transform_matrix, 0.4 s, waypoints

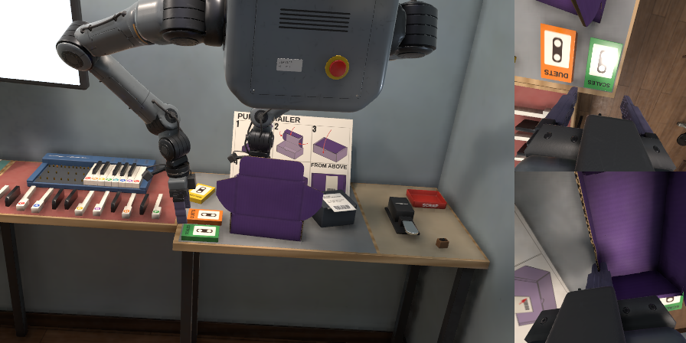R 398 20 56, 0 0 -100, -98 19 0, 3. L 266 247 80, -1 -14 -99, -100 8 0, 81. Base. Camera -1094 212 835, 90 -11 -41, -9 -99 8
right matrix: -0.192 -0.981 0.000 0.398 -0.981 0.192 -0.001 0.020 0.001 0.000 -1.000 0.056; gripper: 0.003
left matrix: -0.077 -0.997 -0.009 0.266 -0.987 0.077 -0.139 0.247 0.139 -0.002 -0.990 0.080; gripper: 0.081
base: 0.000 0.000 0.000

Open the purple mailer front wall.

right matrix: -0.560 -0.829 0.001 0.403 -0.829 0.560 0.001 -0.019 -0.001 0.000 -1.000 0.056; gripper: 0.000
left matrix: -0.077 -0.997 -0.009 0.265 -0.987 0.077 -0.139 0.247 0.139 -0.002 -0.990 0.080
